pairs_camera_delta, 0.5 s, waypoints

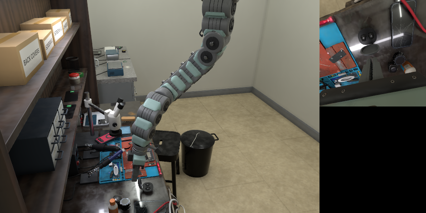R -113 318 1116, -19 89 42, 11 44 -89, 4. Base. Camera 856, 0 -90 -44

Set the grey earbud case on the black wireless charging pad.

position x=+49 y=+13 z=+14 rotation rx=-0.1 ry=-0.2 rz=+0.4 grip=+3 | base forward=+0 left=+0 turn_left=+0.0
